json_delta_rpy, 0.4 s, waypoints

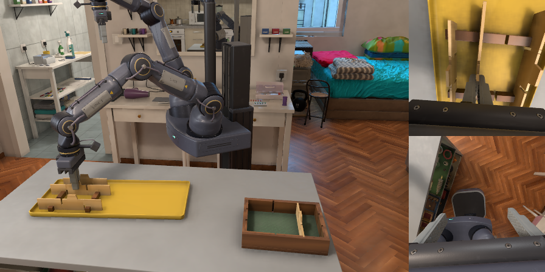R 420 -149 464, 0 0 -100, 0 -100 0, 110. L 611 358 42, 0 0 -100, 41 91 0, 3. Base. Camera 551 1450 634, -32 -86 -38, -93 36 -2

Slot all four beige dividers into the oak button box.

{"right": {"position": {"x": 0.0, "y": -0.1, "z": 0.0}, "rotation": {"roll": 0.0, "pitch": -0.1, "yaw": 0.0}}, "left": {"position": {"x": -4.2, "y": 3.2, "z": 49.9}, "rotation": {"roll": 0.0, "pitch": 0.0, "yaw": -0.2}, "grip": 0.00}}
